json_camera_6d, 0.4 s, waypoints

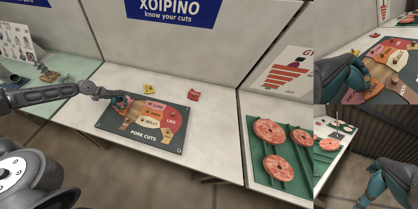R 420 388 213, 1 41 91, 85 47 -22, 96, tips 15 -12 123, 21 106 124, 4 106 125, -13 107 122. L -203 14 708, 23 75 61, -74 55 -39, 9, tips 15 -31 124, 24 -55 125, 6 -55 125, -10 -42 56. Base. Head 43 55. Camera 645, 0 -58 -82
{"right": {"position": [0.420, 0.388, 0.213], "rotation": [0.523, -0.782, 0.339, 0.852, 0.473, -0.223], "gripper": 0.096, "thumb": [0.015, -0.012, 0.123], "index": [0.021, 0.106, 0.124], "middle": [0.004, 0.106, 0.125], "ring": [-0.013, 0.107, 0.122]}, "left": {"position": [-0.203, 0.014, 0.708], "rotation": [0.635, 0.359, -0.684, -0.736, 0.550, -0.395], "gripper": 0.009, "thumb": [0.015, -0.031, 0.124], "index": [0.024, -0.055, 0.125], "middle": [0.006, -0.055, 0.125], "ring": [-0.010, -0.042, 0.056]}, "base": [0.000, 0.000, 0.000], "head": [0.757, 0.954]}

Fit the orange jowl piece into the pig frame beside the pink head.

{"right": {"position": [0.420, 0.388, 0.213], "rotation": [0.523, -0.782, 0.339, 0.852, 0.473, -0.223], "gripper": 0.096, "thumb": [0.015, -0.012, 0.123], "index": [0.021, 0.106, 0.124], "middle": [0.004, 0.106, 0.125], "ring": [-0.013, 0.107, 0.122]}, "left": {"position": [-0.203, 0.020, 0.717], "rotation": [0.635, 0.359, -0.684, -0.736, 0.550, -0.394], "gripper": 0.000, "thumb": [0.016, -0.043, 0.121], "index": [0.023, -0.049, 0.123], "middle": [0.006, -0.050, 0.123], "ring": [-0.010, -0.042, 0.056]}, "base": [0.000, 0.000, 0.000], "head": [0.757, 0.954]}
